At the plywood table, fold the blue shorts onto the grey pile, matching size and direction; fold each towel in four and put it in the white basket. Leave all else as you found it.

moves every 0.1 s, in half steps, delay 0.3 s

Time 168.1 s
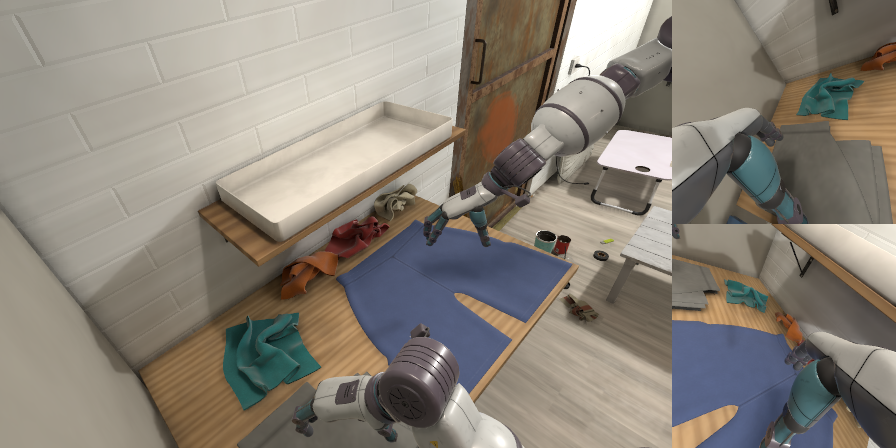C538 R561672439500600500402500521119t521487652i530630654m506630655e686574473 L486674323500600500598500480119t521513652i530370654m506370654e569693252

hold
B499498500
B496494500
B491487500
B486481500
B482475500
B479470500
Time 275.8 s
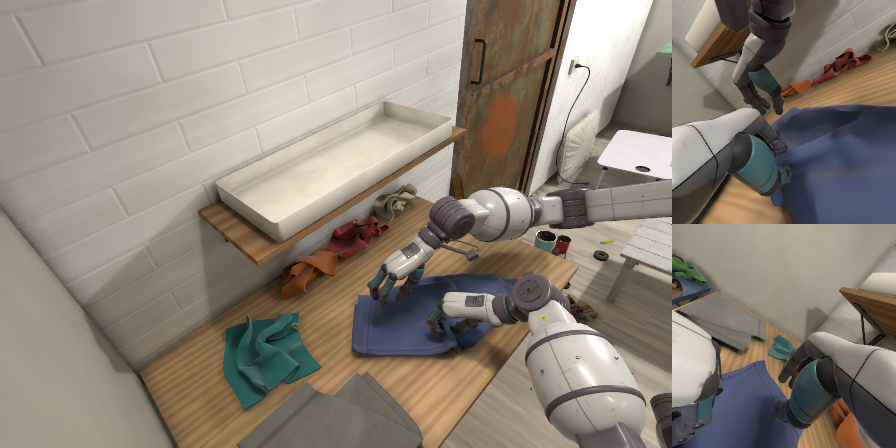C538 R515690410470595493413470461032t521532653i530584655m506584654e652680471 L547705391477597509591524466002t522450651i530427654m506427653e588656260

R558494546496516496500t500499500i500501500m500501500
R558498546497512494500t500495500i500504500m500504500
R558498546497510494500t500499500i500501500m500501500
R556498544497510494500t500496500i500504500m500504500
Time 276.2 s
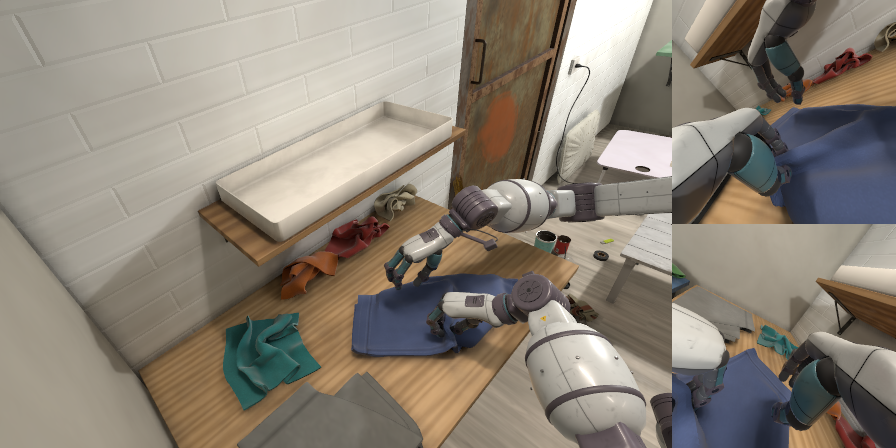C538 R527687420470595495408469476038t521529653i530587655m506587654e663681479 L547705391477597509591524466002t522450651i530427654m506427653e588656260

R556498542497512494500t500499500i500501500m500501500
R554500540497512494500t500495500i500504500m500504500
R552498540497510494500t500499500i500501500m500501500
R550498539497510494500t500496500i500504500m500504500e549478531
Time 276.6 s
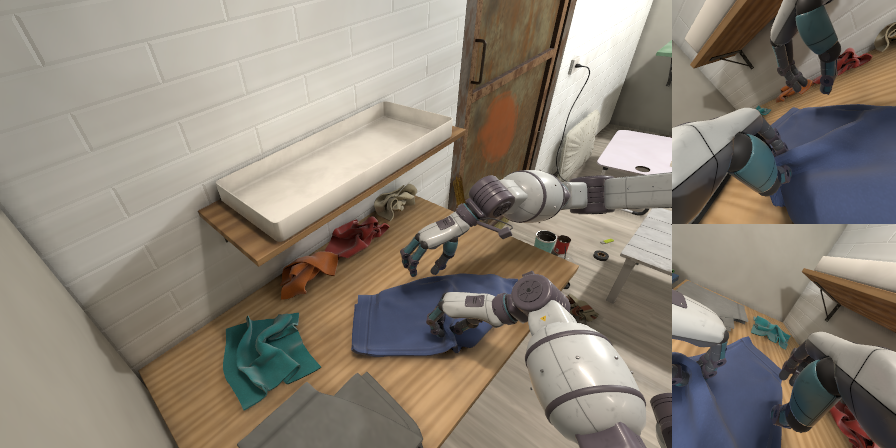C538 R541687431473596495405473486045t521525653i530591655m505591655e678680488 L547705391477597509591524466002t522450651i530427654m506427653e588656260

R548498539497510494500t500499500i500501500m500501500e549476531
R546500537496510496500t500496500i500504500m500504500
R547498535496510496500t501499500i500501500m500501500
R547498535499510494500t501496500i500504500m500504500
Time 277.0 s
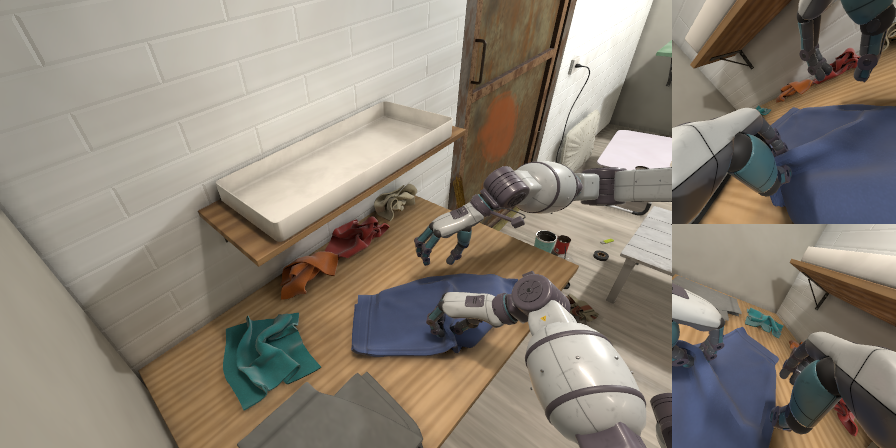C538 R550686438476597494403475493050t521523653i530594655m505594655e686677492 L547705391477597509591524466002t522450651i530427654m506427653e588656260

R543498533499508494500t500493500i500506500m500506500
R526500521t500490500i500509500m500509500
Rt500490500i500509500m500509500
hold
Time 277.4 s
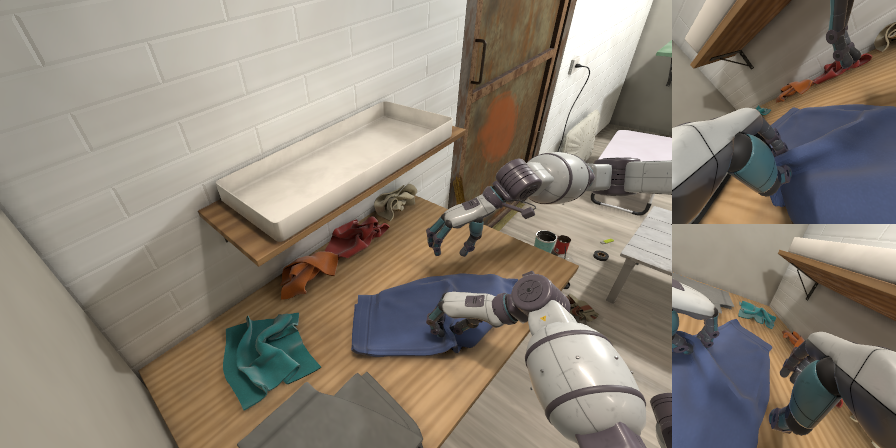C538 R560686445478597494402478501056t521520653i530597655m505597655e696673498 L547705391477597509591524466002t522450651i530427654m506427653e588656260

hold
hold
R500500498t500499500i500501500
R494510483498500496500 L500500498502500496500
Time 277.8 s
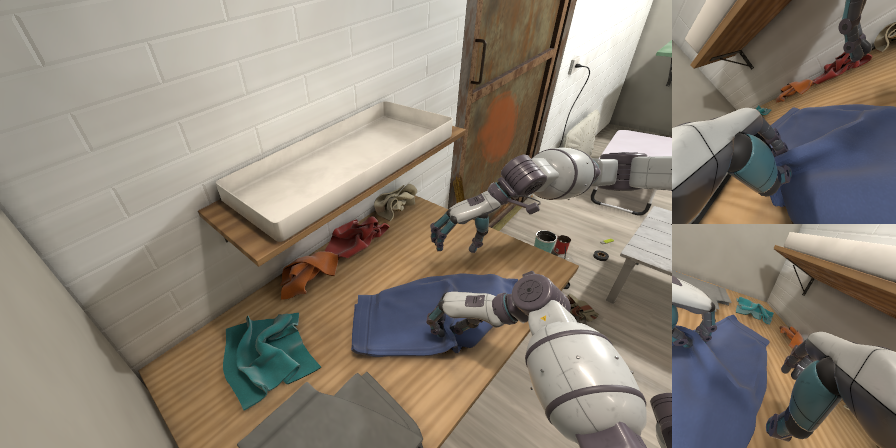C538 R564686448480598494402480503077t521509653i530607655m505607655e700671500 L547705391477597509591524466002t522450651i530427654m506427653e588657260

R487520469499498494500 L498500498507502493500
R484524460501496492500 L496502498507502491500
R484524460501496490500 L498502498507502491500
R484524462499498490500 L500500500507502491500
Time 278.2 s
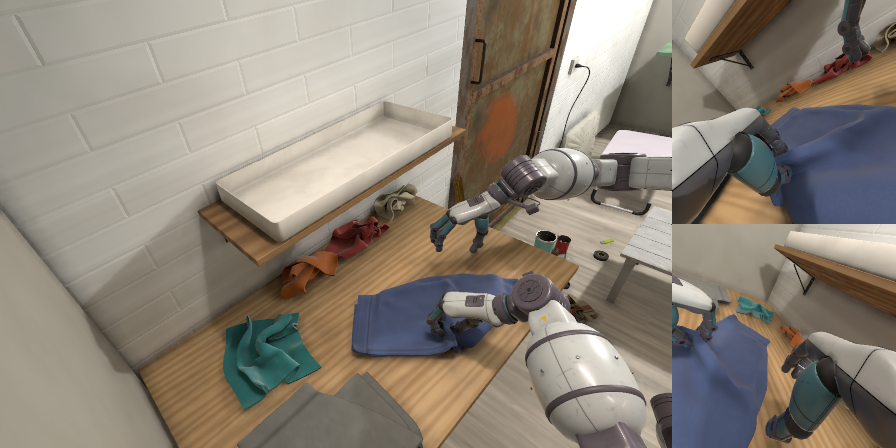C538 R564687447481598493402481503080t521508653i530608655m505608655e699672499 L547705391478597509591524466002t522450651i530427654m506427653e588657260

R486526464499498490500 L498500500507502491500
R489528469501498492500 L498502500505502490500
R491532473501498492500 L498502498505502490500
R492536477501500492500 L498502498505502490500
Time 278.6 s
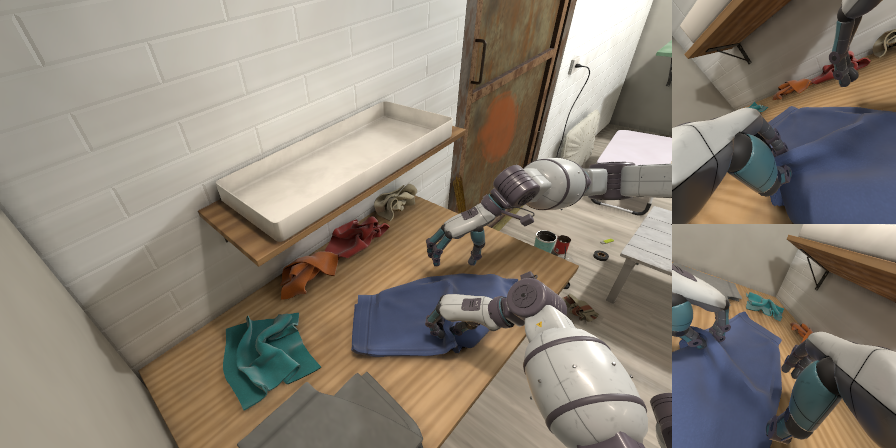C538 R560692439487599493401487501080t521508653i530608655m505608655e690676494 L547705391485598514592519466002t522450651i530427654m506427653e589657257

R491536475499500494500 L498502500505502492500
R490534477501500494500 L500504500505502492500
R492532479501500494500 L500502500503500492500
R495520487500500496500 L500502498503500494500
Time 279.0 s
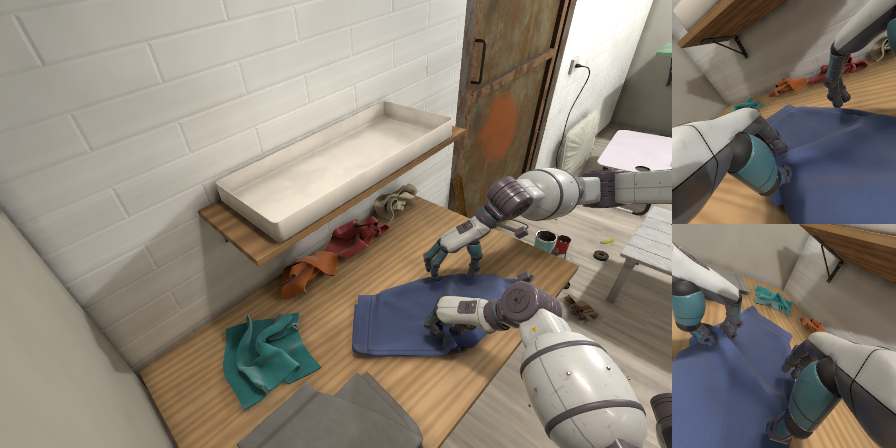C538 R558699433494600493400494500080t521508653i530608655m505608655e685680490 L547706391492598518593514465002t522450651i530427654m506427653e590657255

R499508494 L500500500
hold
hold
hold
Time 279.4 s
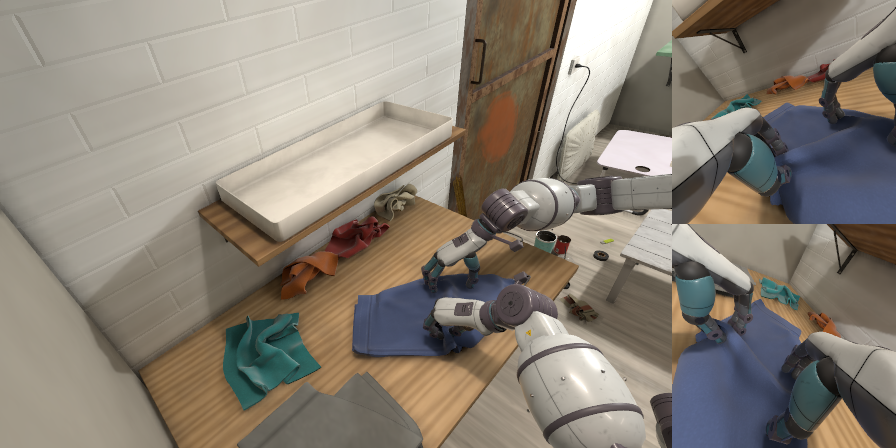C538 R557705429498600493400498500080t521508653i530608655m505608655e681683487 L547706391496598520593511465002t522450651i530427654m506427653e590658255

hold
R500502500
R500506500
R500508500
R500510498
R500510498
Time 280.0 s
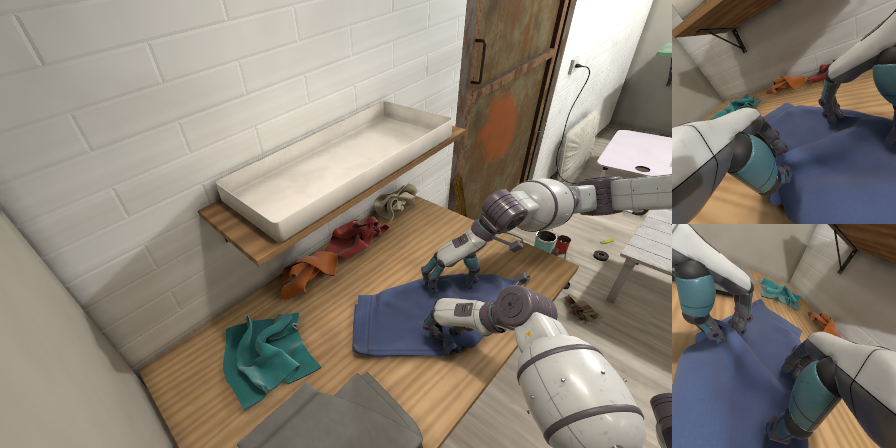C538 R557705428498600493400498500080t521508653i530608655m505608655e681683487 L547706391497598521593511465002t522450651i530427654m506427653e590658254

R500510500
R500510500
R500510500
R500510500
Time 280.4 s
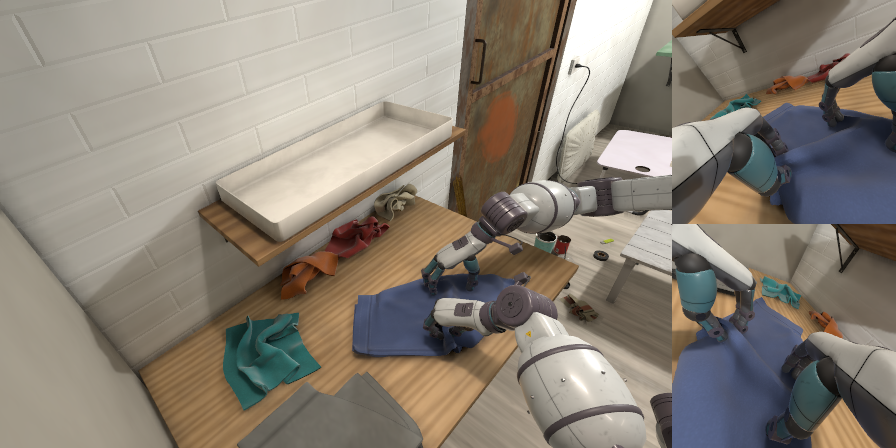C538 R557707428498600493400498500080t521508653i530608655m505608655e682684486 L547706391497598521593511465002t522450651i530427654m506427653e590658254

R500510500
R500512500
Rm501501500
Rt500501500
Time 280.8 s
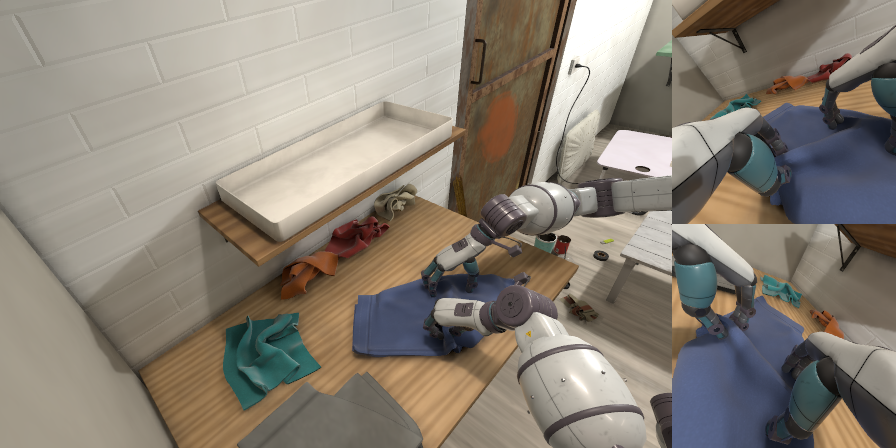C538 R557709428498600493400498500080t521507653i530608655m505608655e682685486 L547706391496598521593511465002t522450651i530427654m506427653e590658254

hold
R500510500500500500500
hold
Rt500502500
Rm500501500
hold
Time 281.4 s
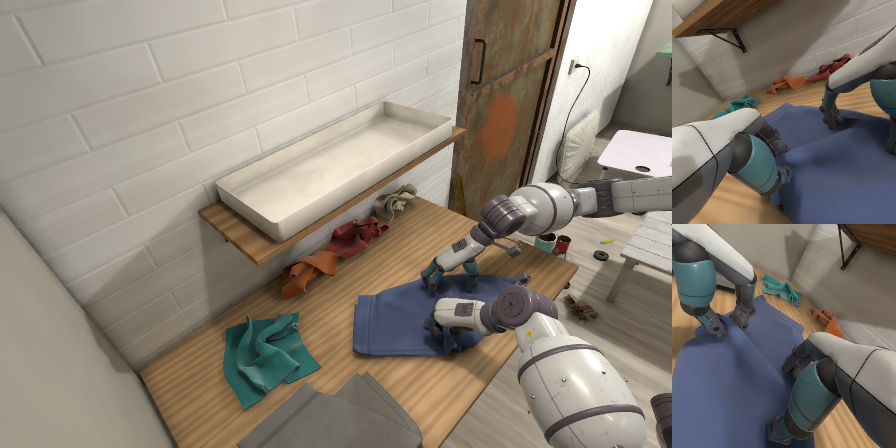C538 R557709428498600493400498500081t521507653i530608655m506608654e682685486 L547706391496598521593511465002t522450651i530427654m506427653e590658254

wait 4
R500510500500500498500i499500500
hold
Rt500509500i500496500m500497500
R500510498t500516500i500491500m500495500
Rt501521499i500487500m500493500
R500512500498500500500t501526497i500484498m500490499
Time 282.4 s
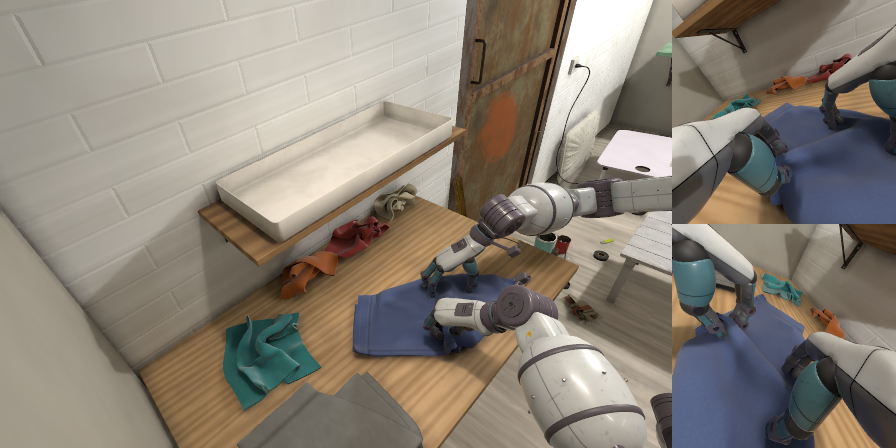C538 R557709428499600493400499500080t522507653i530608655m506608654e681685486 L547706390496598521593511465002t522450651i530427654m506427653e590658254

Rt501518498i500488499m500490500
R500510500t501509499i500493499m500494500
R502508500500500500500t500494501i500502501m500499501
Rt499485502i500508501m500504501
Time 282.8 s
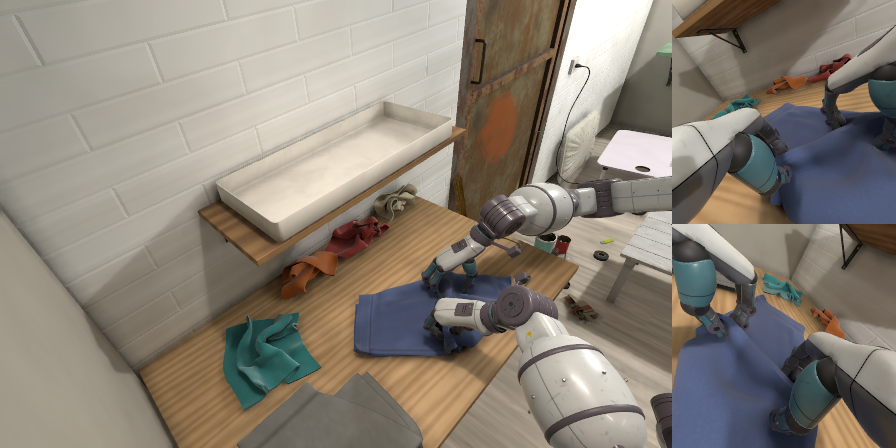C538 R557709428499600493400499500054t522525652i530597654m506602653e681685486 L547706390496598521593511465002t522450651i530427654m506427653e590658254

Rt499482502i500509501m500505501
Rt500483501i500508500
Rt500486501i500506500m500504501
Rt500489500i500504500
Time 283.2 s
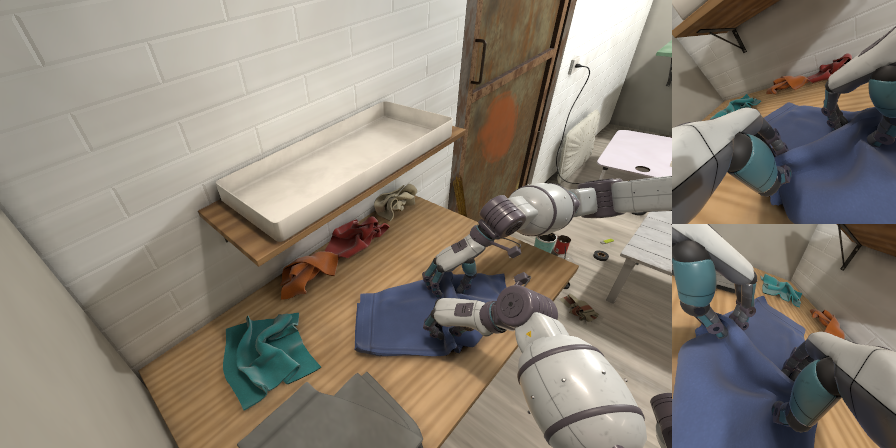C538 R557709428498600493400498500046t522529652i530594654m506597654e682685486 L547706390496598521593511465002t522450651i530427654m506427653e590658254

Rt500491500i500503500m499503501
Rt501500500i500501500m500501501
Rt501511500i500495500m500498500
R500512500t501523498i500488499m500494499
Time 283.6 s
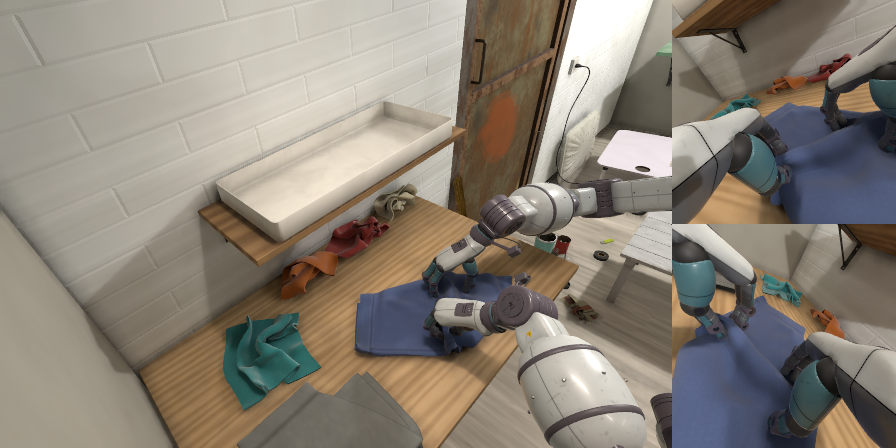C538 R557709428498600493400498500067t521514653i530602655m506601654e682685486 L547706390496598521593511465002t522450651i530427654m506427653e590658254

Rt502533495i500481498m500491498
Rt502533493i500480497m500488498
R500510500t502520496m500489499
Rt501506499i500493499m500494500
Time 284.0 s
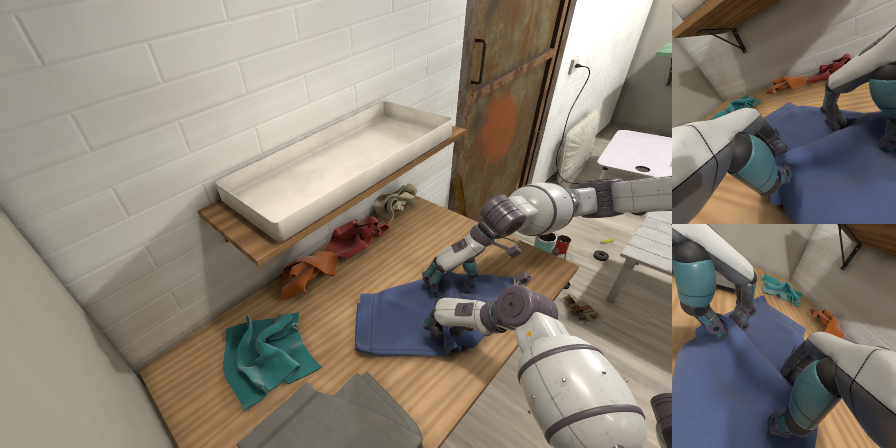C538 R557709428498600493400498500052t522524653i530596654m506598654e682685486 L547706391496598521593511465002t522450651i530427654m506427653e590658254

Rt499490503i500503501m500501502
Rt498478504i500510502m500506502
Rt498476504i500512502m500507502
Rt499479503i500511502m500508503
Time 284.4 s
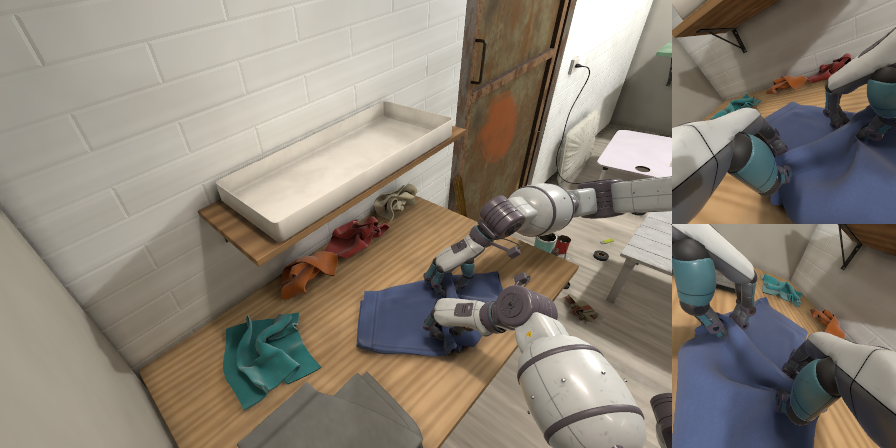C538 R557710428498600493400498500016t523548648i530581652m506586652e682685486 L547706391497598521593511465002t522450651i530427654m506427653e590658254

Rt499484502i500509501m500507502
Rt500488501
Rt500491500i500504500m500505501
Rt500494500
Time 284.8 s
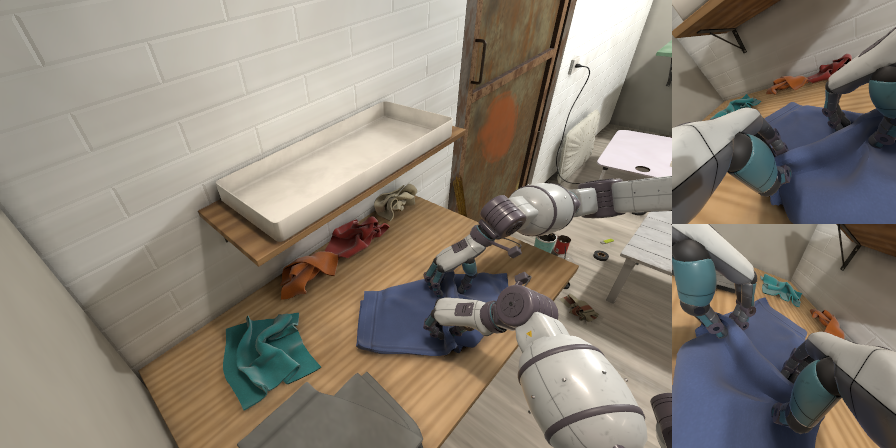C538 R557709428498600493400498500045t521526653i530592654m506592654e682685486 L547706391496598521593511465002t521450651i530427654m506427653e590658254

Ri500501500m499503501
Rt500505501i500497500m500498501
Rt500506500i500495500m500497500
Ri500495500m500495500
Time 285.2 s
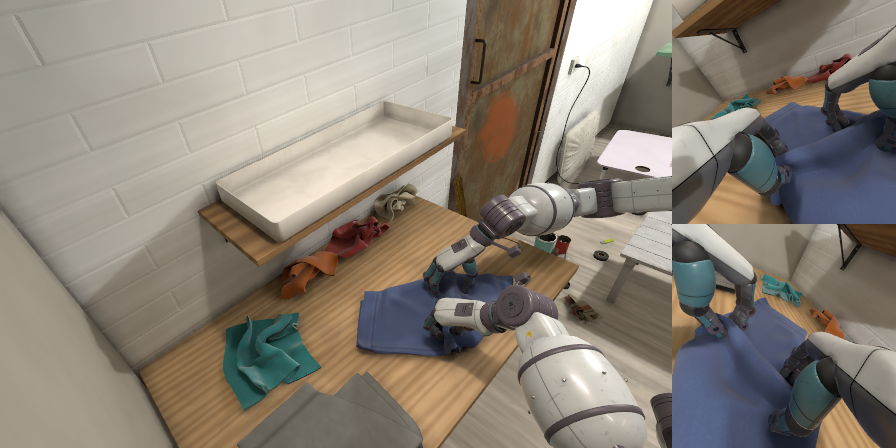C538 R557709428498600493400498500058t521517653i530597655m506595654e682685486 L547706391496598521593511465002t521450651i530427654m506427653e590658254

Rt500505500i500495500
Rt500505500i500494500m500495500
R502510500t500505500
Rt500506500i500494500m500496501
Rt500506500m500496501
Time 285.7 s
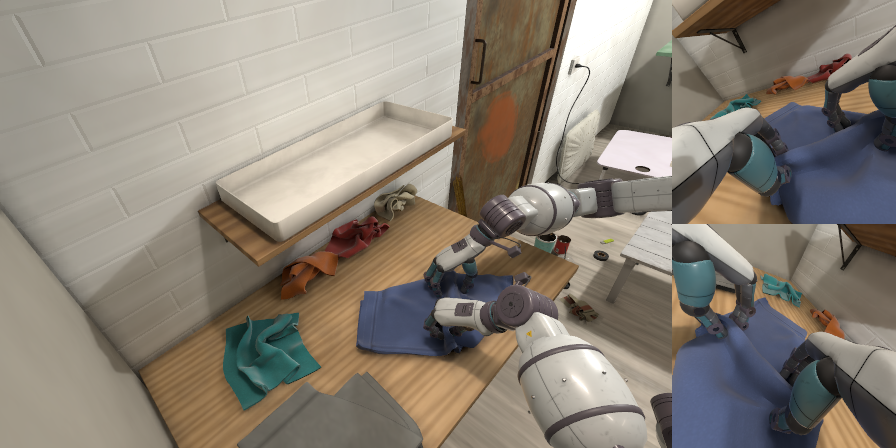C538 R557709428498600493400498500050t521521653i530592655m506591654e682685486 L547706391496598521593511465002t521450651i530427654m506427653e590658254

Rt500506500i500495500m500495500
R500512500500500500500t500506500
Rt500506500i500495500m500495500
Rt500507499
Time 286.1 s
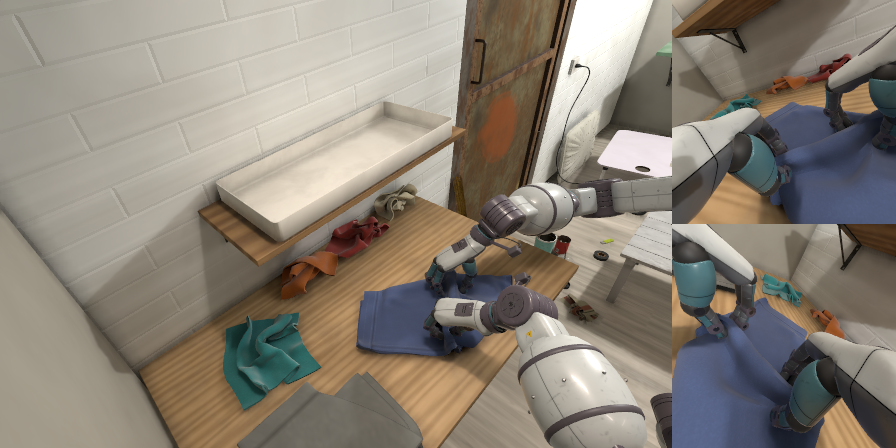C538 R557709428498600493400498500041t521525654i530586655m506587655e682685486 L547706390496598521593511465002t521450651i530427654m506427653e590658254

Rt500508499i500494499m500495500
Rm500496500
R502510500t500505500i500494500m500495500
R502510500t500505500i500496500m500496500
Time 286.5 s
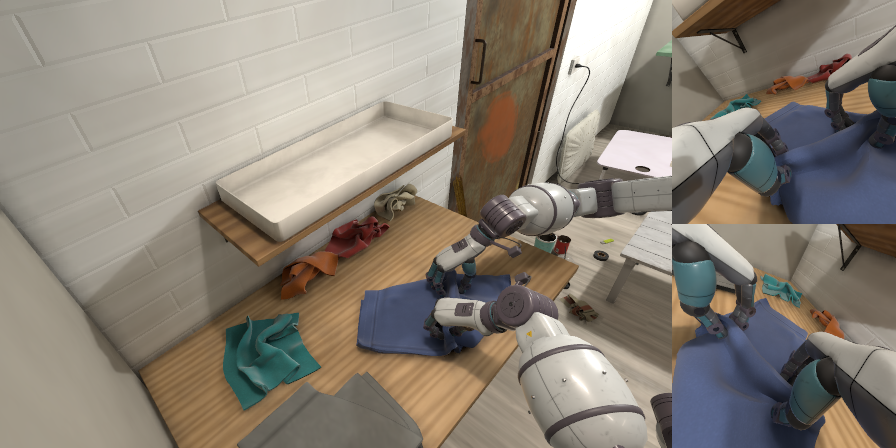C538 R557709428498600493400498500033t521529654i530582655m506582655e682685486 L547706390496598521593511465002t521450651i530427654m506427653e590658254

Rt500505500i500495500m500495500
Rt500506500m500496500
R502512500t500506500i500494500m500495500
Rt500507499m500495500
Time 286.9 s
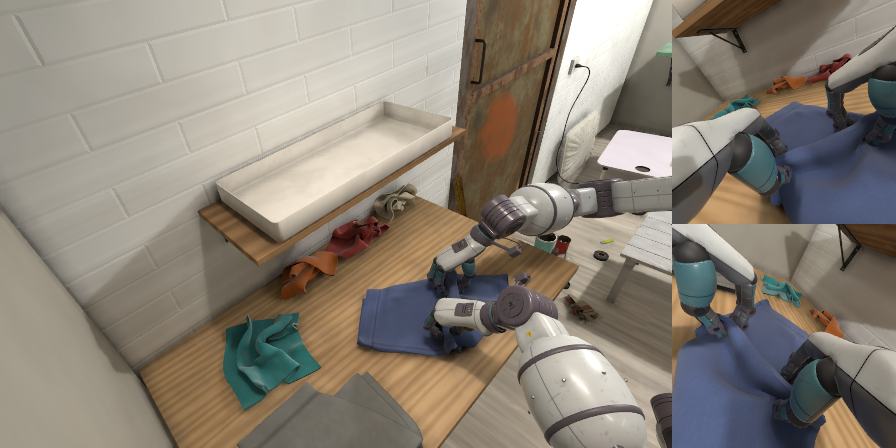C538 R557709428498600493400498500023t521534654i530577655m506577654e682685486 L547706390496598521593511465002t521450651i530427654m506427653e590658254

Rt500507499i500493499m500495500
R500512500500500500500t500507499i500492499m500495500
Rt500502500m500495500
Ri500498499m500495500
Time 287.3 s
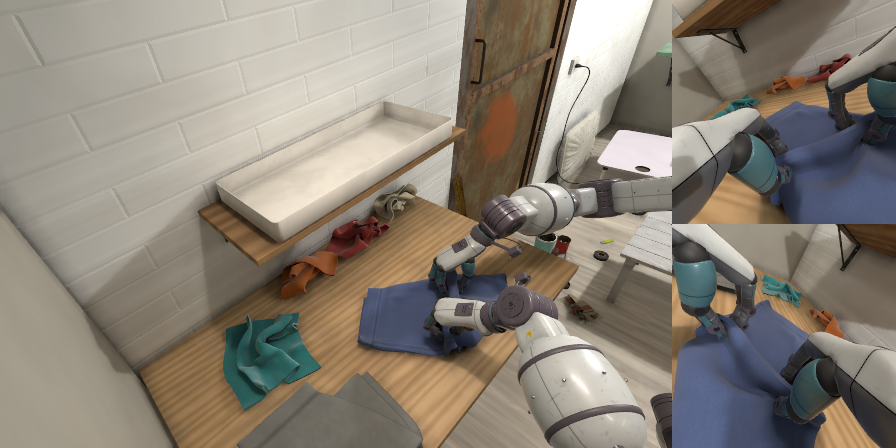C538 R557709428498600493400498500014t521538654i530573655m506573654e682685486 L547706390496598521593511465002t521450651i530427654m506427653e590658254

Rm500498500
Rt501516496i499489496m500496498
Rt503528490i499481493m500493496
R502510502t504537485i499475490m500490495
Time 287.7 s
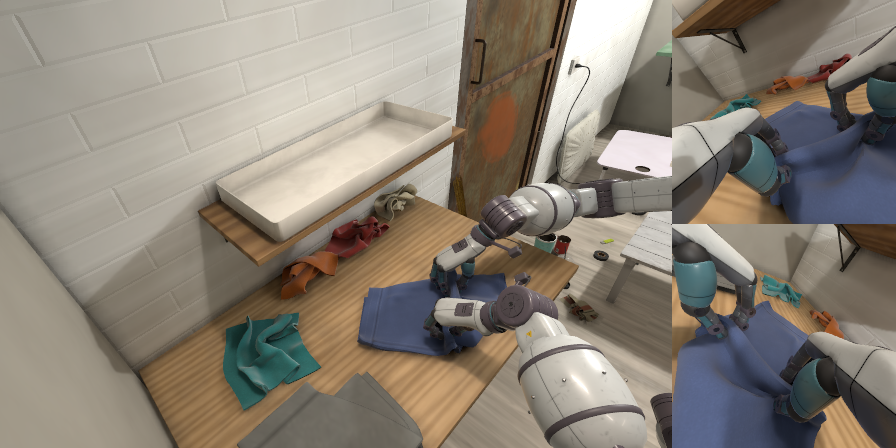C538 R557709428497600493400497500009t521539654i530569655m506568655e682685486 L547706390496598521593511465002t521450651i530427654m506427653e590658254

R502510502
R502512502
Rt505535485i500476489m501489495
hold
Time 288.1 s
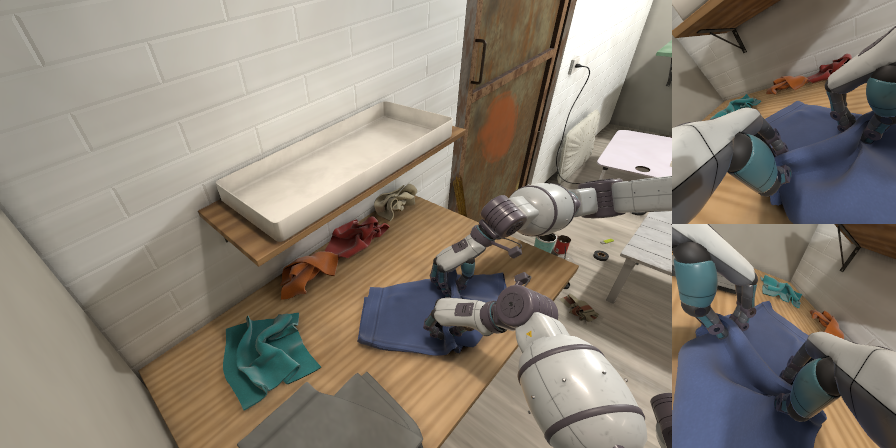C538 R557709428497600493400497500004t521542653i529567655m505568654e682685486 L547706391496598521593511465002t521450651i530427654m506427653e590658254

Rt505536485
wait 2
R502498502500500500500 L498492502498500502500e496490504
R502486502500502502500 L498482502498498502500e493486505
R502476502 L500476502498498504500e493486505
R502472502500502504500i500476489 L500478500498498504500e493486505
R500468500 L498476500498498504500
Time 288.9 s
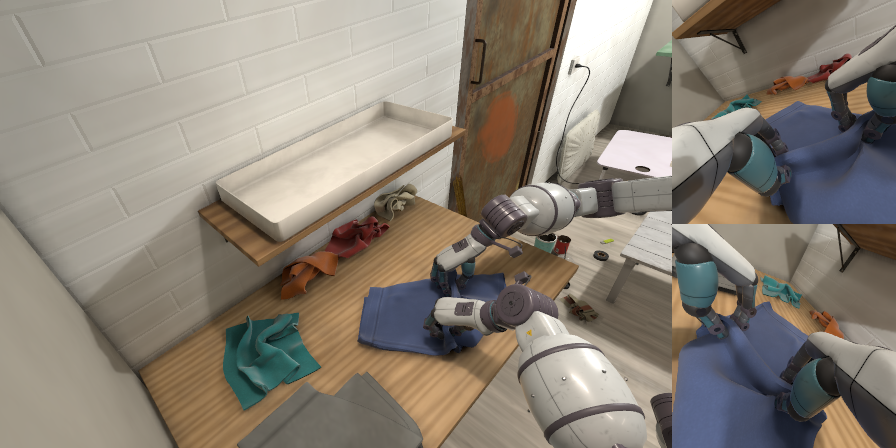C538 R557708428497600493400497500004t521543653i529566655m505567654e682685486 L547705391496598520593511465002t521450651i530427654m506427653e590657255

R500470500500500504500 L498476500496498504500
R500470500500502504500 L500474500495498506500
R500468500499502506500 L500472500497498506500
R500468500497502506500 L498470500498498504500
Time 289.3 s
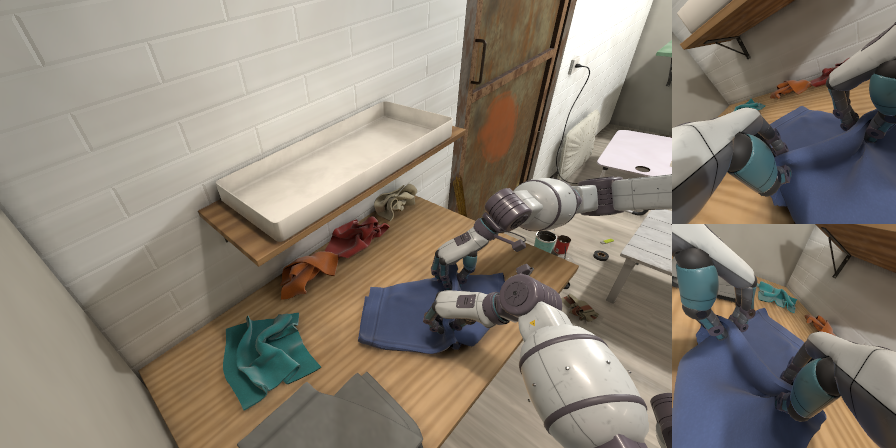C538 R557702428494600493400494501004t520543653i528566655m505568654e682684487 L547700391493598518593513466002t521450651i530427654m506427653e589654256

R500468500497500506500 L498470498498498504500
R498468500497502506500 L498472500497498506500
R498468502499502506500 L498472500497498506500e492478503
R500468500499502506500m502488494 L500472500497498506500e491478505
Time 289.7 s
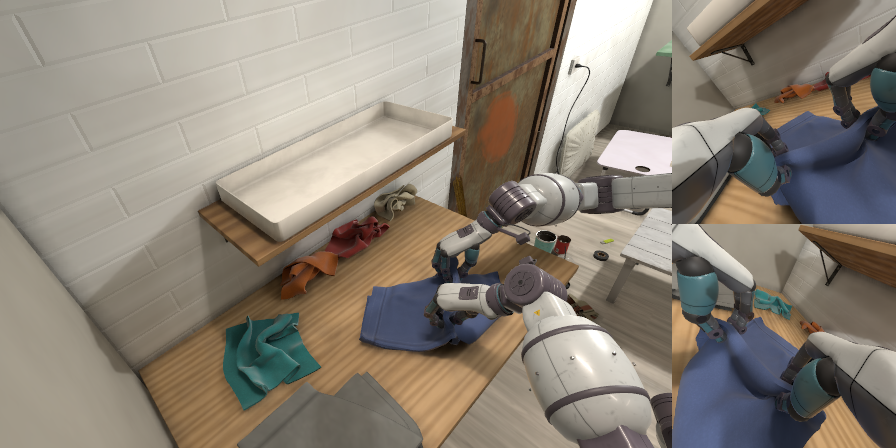C538 R557695428490599492401490502004t520543653i528566655m505568654e682682488 L546693391489598516593516467002t521450651i530427654m506427653e587651257

R500468500497500506500 L500470500
R500470502497502506500 L500472500498500504500
R500472502 L498472500498498504500
R500482500500500502500 L500482500498498504500
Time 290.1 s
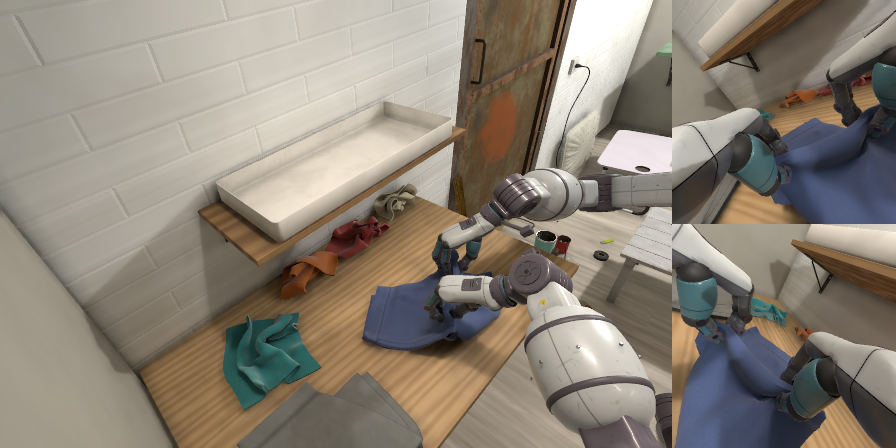C538 R556689428486599491401486504004t520543653i528566655m506568654e682681488 L546689391485598514593519468002t521450651i530427654m506427653e586648258

R500492500500500502500
hold
hold
hold
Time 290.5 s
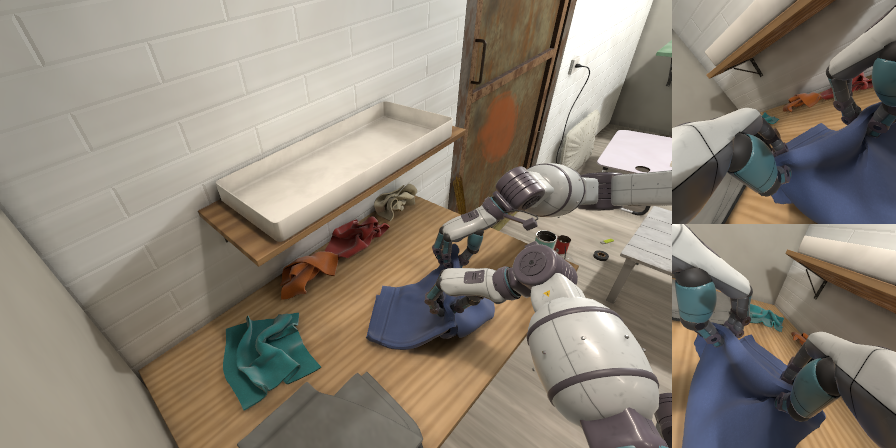C538 R556684428483598490401484504004t520543653i528566655m506568654e681680489 L546684391483598513593521469002t521450651i530427654m506427653e585646259

hold
hold
R502498500
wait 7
Le508528503
Le515558508
Le521574512
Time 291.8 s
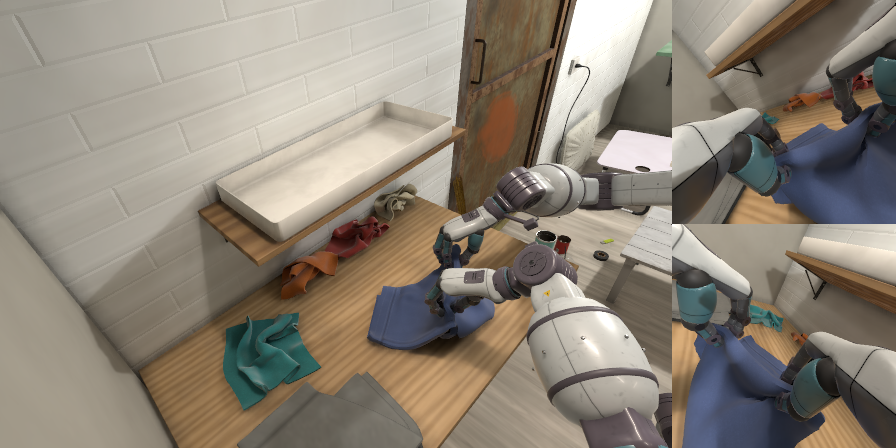C538 R556684428483598490402483505003t520543653i528566655m507567654e682681489 L546684391483598513593521469002t521450651i530427654m506427653e585646259

Le524578517
Le526576519
Le530578523
Le531576527
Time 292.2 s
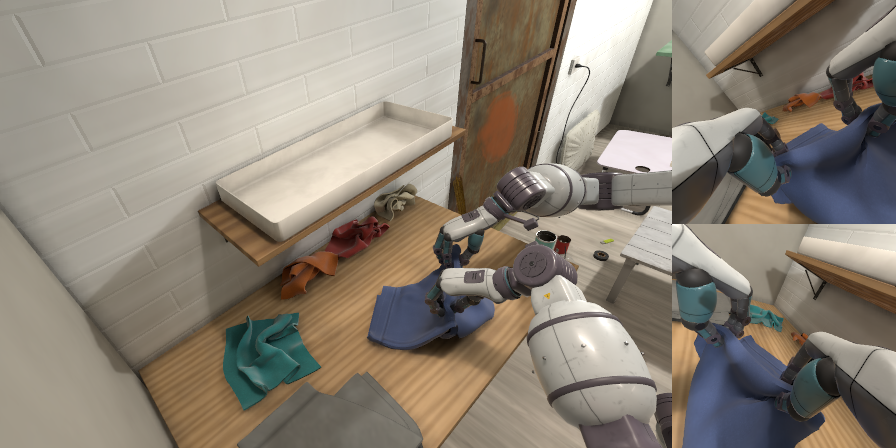C538 R556684428483598490402483505003t520543653i528566655m507567654e682681489 L546684391483598513593520469002t521450651i530427654m506427653e588656260

L498502500e533576530
L498502498e535574534
Le538572538
Le540568542
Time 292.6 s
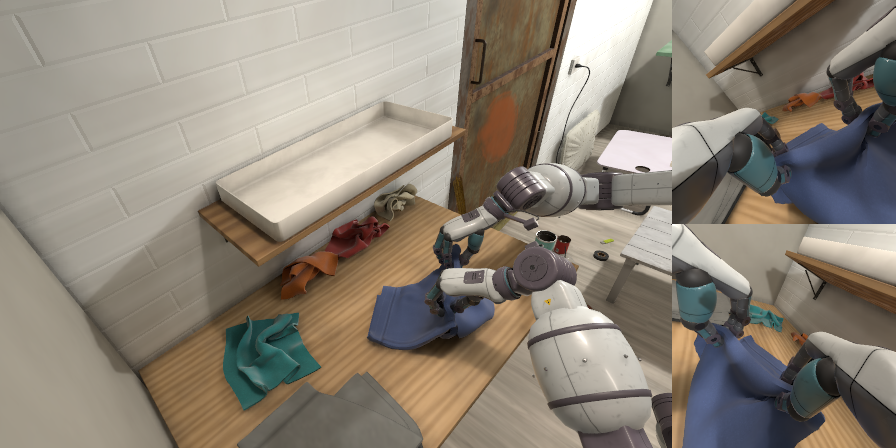C538 R556684428483598490402483505003t520543653i528566655m507567654e682680489 L546684391483598513593520469002t521450651i530427654m506427653e594671265

Le542566545
Le543564549
R500500502 Le545560553
Le547558555
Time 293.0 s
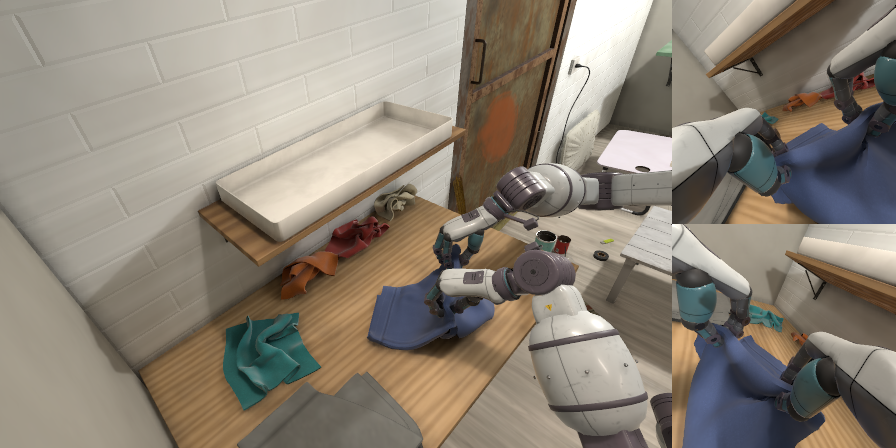C538 R556684428483598490402483505003t520543653i528566655m507567654e682680489 L545684391483598513593520469002t521450651i531427654m506427653e601686273

L500502500e548554557
L500502498e545546555
Le527526535
hold
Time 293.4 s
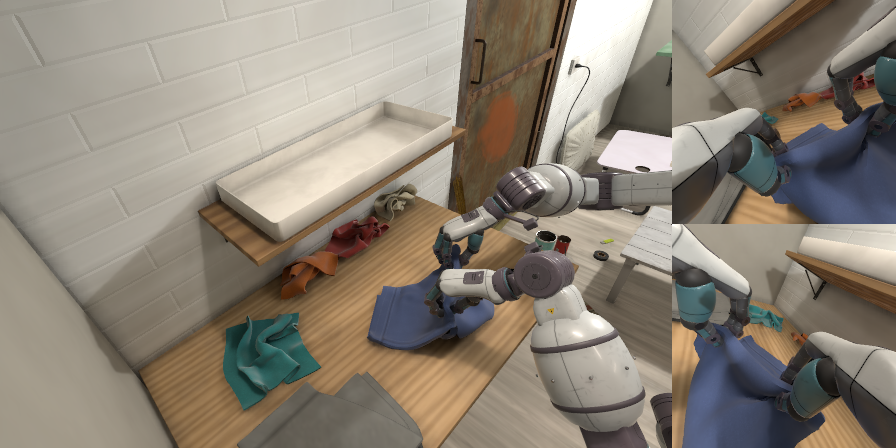C538 R556684428483598490402483505003t520543653i528566655m507567654e682680489 L545684391483598514593520469002t521450651i531427654m506427653e611699283

hold
hold
hold
R501474506497506506500 L495474506495504506500e466468480
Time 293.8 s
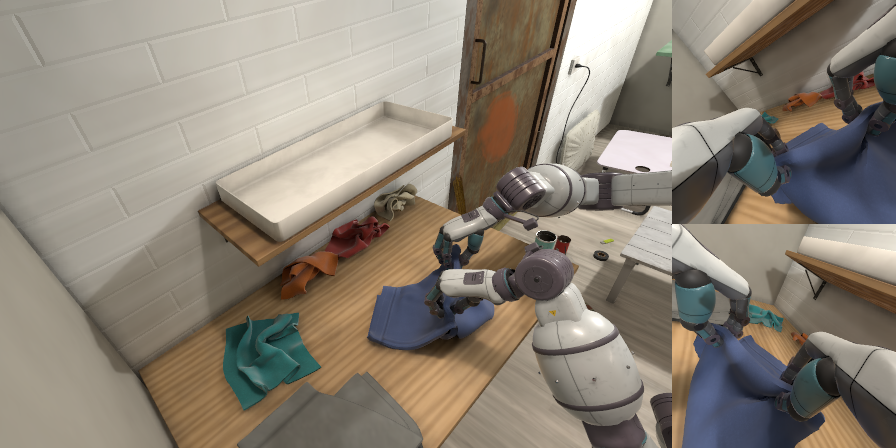C538 R556684428483598490402483505003t520543653i528566655m507567654e682681489 L546684391483598513593520469002t521450651i531427654m506427653e617706291

R503450512495512512500 L491450511493506511500e446448478
R503436514493514513500 L489434513493508513500e449446491
R503440514493514513500 L490440515493508513500e463460504
R502438516493514513500 L488438515495510514500
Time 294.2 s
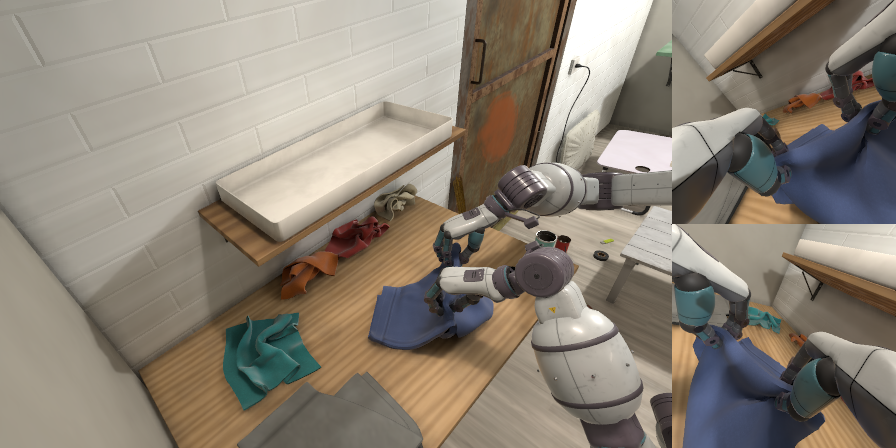C538 R556681429480597489402481508003t520543653i528566655m507567654e682681489 L545681391480597512592522467002t521450651i531427654m506427653e615704290

R502440516495514514500 L488438515493510513500
R503438514495514514500 L487438513492508515500
R501438514493514513500 L487438511492508515500
R493442507490512515500e492498499 L477442506494508517500
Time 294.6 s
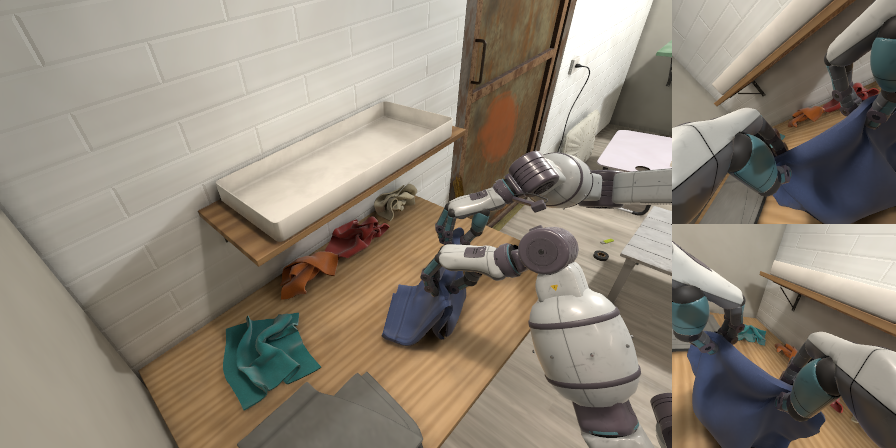C538 R556668431469594487406472519003t520543653i528566655m507567654e683679490 L542668394472596509587529460002t521450651i531427654m506427653e606694290

R486446499490510517500 L468446501494508517500
R481448494490508519500 L462450498494506519500
R481448492490506519500 L460448496494506519500e473460485
R481450492490506517500 L460448496494506521500
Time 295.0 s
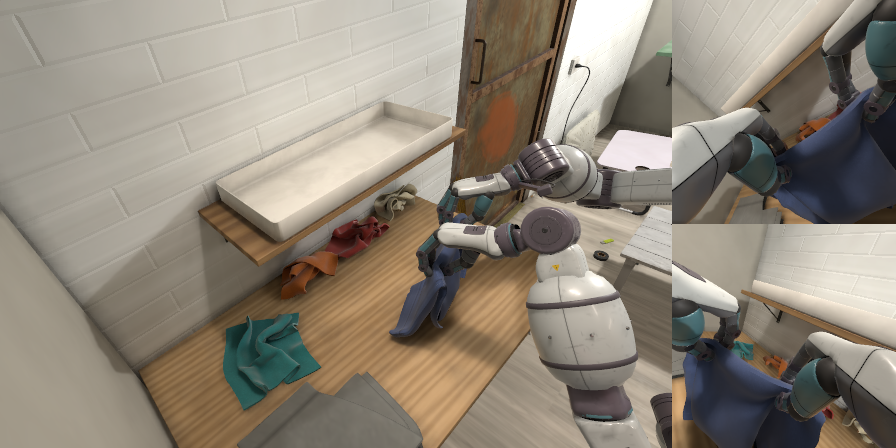C538 R555656433459590484411464529003t520543653i528567655m507567654e682679490 L538656397462592506580536453002t522450651i531427654m506427653e600687292

R481448492490508517500 L462448496492506521500e485476494
R481448492490508519500 L462450498494506519500e488482501
R481452492490508519500 L458454496494506519500e487478493
R470468481492506515500 L452468483494502517500
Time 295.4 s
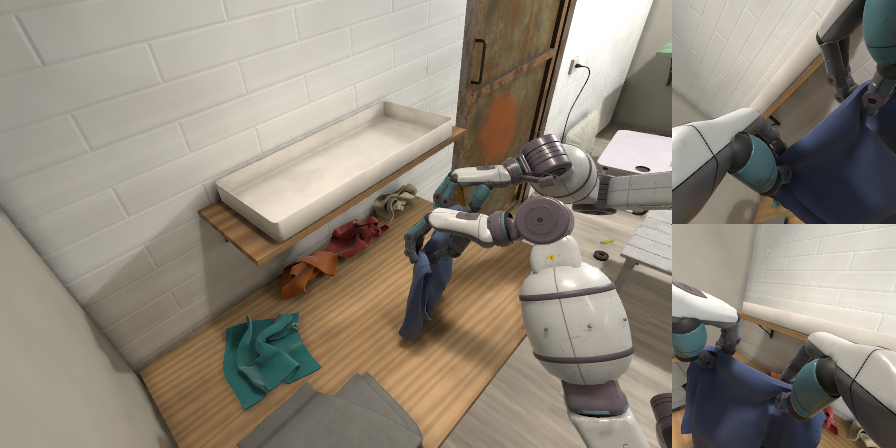C538 R550646431447583480418456536003t520543653i528567655m507567654e678681486 L530646396450586504573545448002t522450651i531427654m506427654e595679290

R457486469495504512500 L447484470495498514500
R452496461497502508500 L440498462495496512500
R452496461497504508500 L440500462495496512500
R452496463497504510500 L442498462495494512500
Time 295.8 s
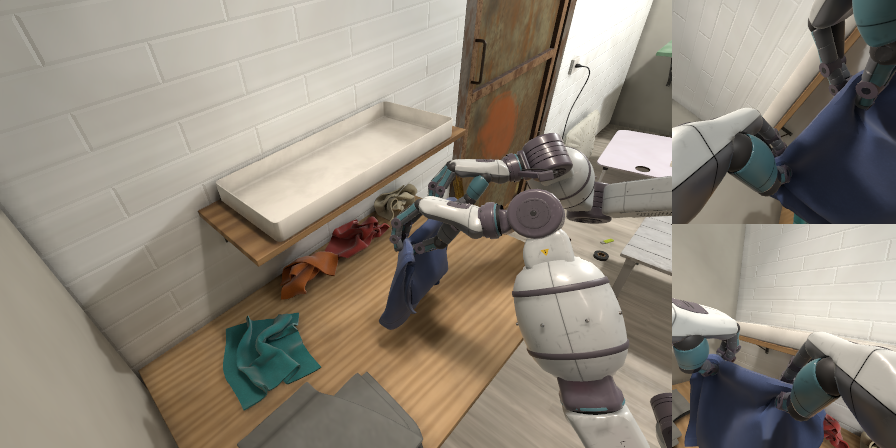C538 R544638427438575478425450542003t520544653i528567655m507567654e671685481 L521637395440580501566550444002t522450651i531427654m506427654e593675290

R454496463497504510500e460512458 L442498462495494512500
R454496463497504508500e460510460 L442498462497494512500
R452494463495504508500e460510458 L440498462497494512500
R452498461495502510500 L438498461495494512500
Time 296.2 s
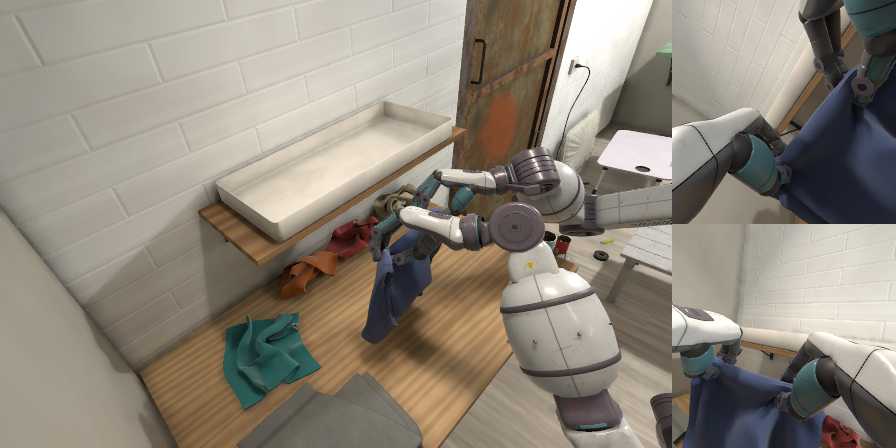C538 R533637419433571478428447545003t520544653i528567655m507567654e661688471 L509637388435576496564553444002t522450651i531427654m506427654e592674285

R452494463497502510500 L440498462495494512500
R454496463497504510500 L442498462495494512500
R454496463497504510500 L440498460495494512500e497486476
R454498461497504508500 L438498459495494512500e494484477
